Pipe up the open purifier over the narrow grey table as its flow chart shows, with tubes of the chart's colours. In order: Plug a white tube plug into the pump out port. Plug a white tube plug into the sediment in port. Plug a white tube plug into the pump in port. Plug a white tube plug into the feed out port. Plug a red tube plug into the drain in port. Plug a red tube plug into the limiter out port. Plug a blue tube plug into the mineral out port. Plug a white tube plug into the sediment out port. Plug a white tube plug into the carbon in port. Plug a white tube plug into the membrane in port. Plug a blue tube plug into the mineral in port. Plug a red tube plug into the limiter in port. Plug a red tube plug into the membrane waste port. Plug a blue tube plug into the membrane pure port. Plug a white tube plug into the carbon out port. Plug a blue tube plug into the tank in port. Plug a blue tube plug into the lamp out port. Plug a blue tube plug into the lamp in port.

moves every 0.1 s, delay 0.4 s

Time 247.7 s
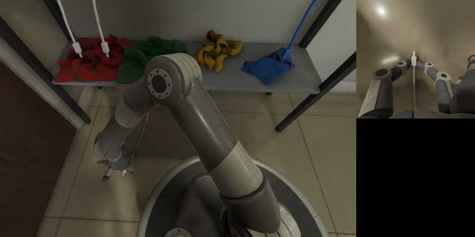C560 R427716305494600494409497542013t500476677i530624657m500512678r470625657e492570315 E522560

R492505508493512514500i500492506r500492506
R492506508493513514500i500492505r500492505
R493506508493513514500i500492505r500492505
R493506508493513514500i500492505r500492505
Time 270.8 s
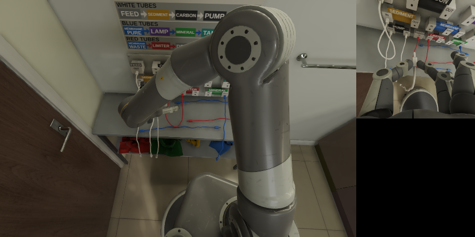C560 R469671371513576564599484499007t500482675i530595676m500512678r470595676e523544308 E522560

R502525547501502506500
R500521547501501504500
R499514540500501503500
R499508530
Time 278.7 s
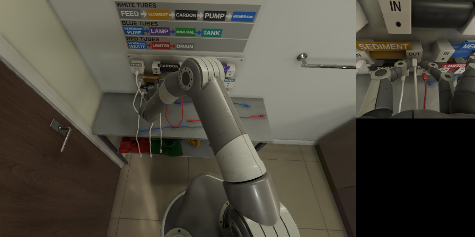C560 R471698421514540590599500485019t500478676i530623659m500520678r470623658e510587333 E522560

R499479464487507504500
R500488468487511504500
R500495472487513505500t500496500m500503500
R499497473487513506500e507488494
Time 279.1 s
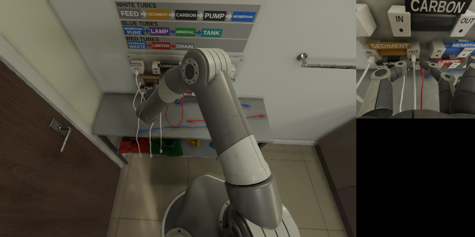C560 R471691412514545588599500485019t500478676i530624657m500520678r470625657e512576329 E522560

R501498473487513507500t500497500
R502499472487513508500
R501500473488513508500
R501502474488513507500
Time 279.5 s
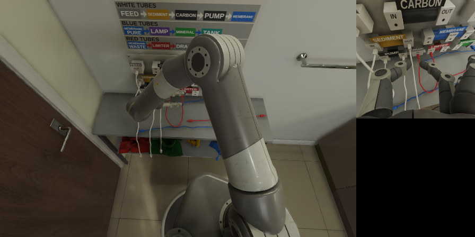C560 R471684395521563575595503470020t500477676i530624657m500521678r470624657e514563322 E522560

R502505475488514507500
R502508476489514508500
R503510477489514508500
R503512478489514507500
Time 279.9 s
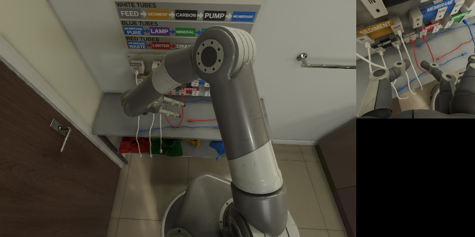C560 R471683383526578558587507452025t500474676i530624657m500523678r470624657e518558320 E522560

R504515479489514507500e512508510
R504517480489515507500
R504517481490515507500
R504518481491514507500
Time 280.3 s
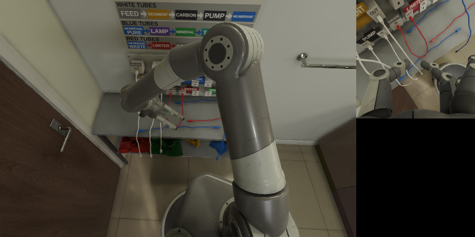C560 R472687371526589538574507434025t500474676i530624657m500523678r470624657e521557320 E522560

R505520481491514508500
R505522482491515508500
R506522484491515508500
R506523483492515508500
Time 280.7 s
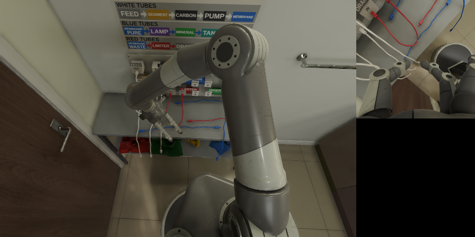C560 R473694362523596518557502418025t500474676i530624657m500523678r470624657e525561324 E522560

R505523483492515508500
R506523484493515508500
R507523486494515509500
R506524486494515510500
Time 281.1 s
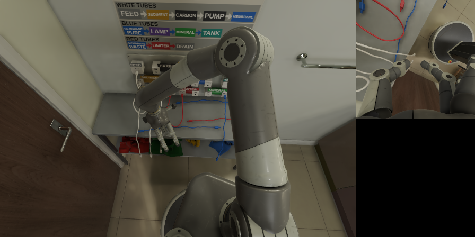C560 R475703354515599503539497408025t500474676i530624657m500523678r470624657e532566328 E522560

R507524486495515510500
R507524486496515510500
R507524487496515510500
R507524489497515511500
